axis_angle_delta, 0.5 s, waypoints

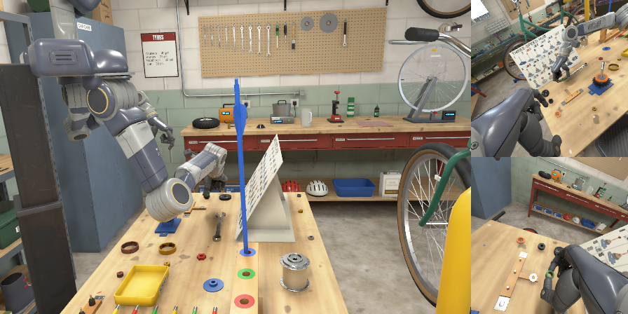R 436 -51 926, -19 24 -95, 77 63 1, 5, tips 18 33 106, 18 60 108, 6 44 65, -10 42 58, -22 41 52. L 364 193 1080, -19 -17 -97, -65 76 0, 41, tips 15 -9 117, 15 -85 118, 6 -44 74, -10 -40 66, -22 -39 60. Base. Camera -156 -1100 1393, 55 79 -26, 82 -58 -3

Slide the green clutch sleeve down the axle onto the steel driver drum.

right position: -8.4 -1.4 5.0; rotation: 0.00 0.03 1.00 21.8; gripper: 0.0; thumb: 0.0 0.7 -0.3; index: 0.2 -0.8 -0.4; middle: 0.0 0.0 -0.1; ring: 0.0 0.0 0.0; little: 0.1 -0.1 0.0
left position: 0.0 0.0 0.0; rotation: 0.30 0.95 -0.03 0.5; gripper: 4.1; thumb: 0.1 0.0 0.0; middle: 0.0 0.0 0.0; ring: 0.0 0.0 0.0; little: 0.0 0.0 0.0
base: 0.0 0.0 0.0
